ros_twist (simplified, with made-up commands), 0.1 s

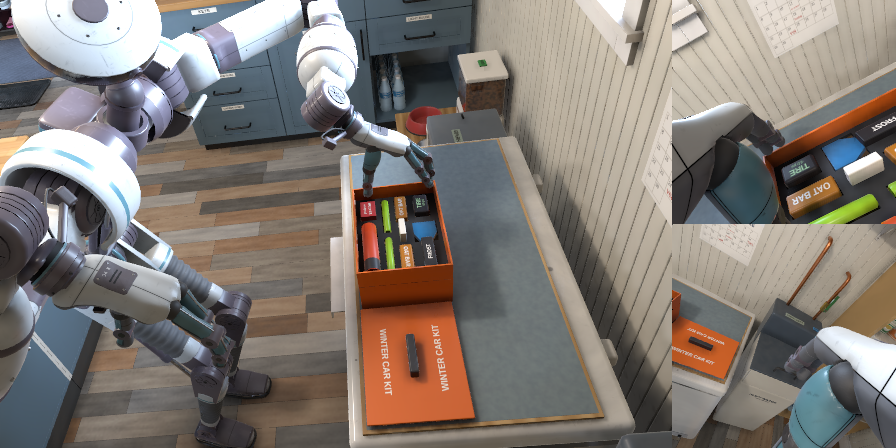R 426 -503 418, 0 -1 -100, 100 0 0, 119, tips 21 -14 152, 30 130 154, 6 130 155. L 644 126 159, 15 -10 -98, -97 -20 -12, 119, tips 21 13 152, 33 -130 154, 9 -130 154. Base. Camera 801 -865 1018, -22 69 -69, 97 19 -13

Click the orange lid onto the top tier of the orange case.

right_twist: {linear: {x: 0.000, y: 0.000, z: 0.000}, angular: {x: 0.00, y: 0.00, z: 0.00}}
right_gripper: {position: 0.119}
right_thumb: {thumb_x: 0.000, thumb_y: 0.000, thumb_z: 0.000}
right_index: {index_x: 0.000, index_y: 0.000, index_z: 0.000}
right_middle: {middle_x: 0.000, middle_y: 0.000, middle_z: 0.000}
left_twist: {linear: {x: 0.021, y: -0.083, z: 0.011}, angular: {x: 0.00, y: 0.00, z: 0.00}}
left_gripper: {position: 0.111}
left_thumb: {thumb_x: 0.000, thumb_y: -0.067, thumb_z: 0.010}
left_index: {index_x: 0.000, index_y: 0.037, index_z: -0.001}
left_middle: {middle_x: 0.000, middle_y: 0.033, middle_z: -0.001}
cmd_vel: {linear: {x: 0.000, y: 0.000}, angular: {z: 0.00}}
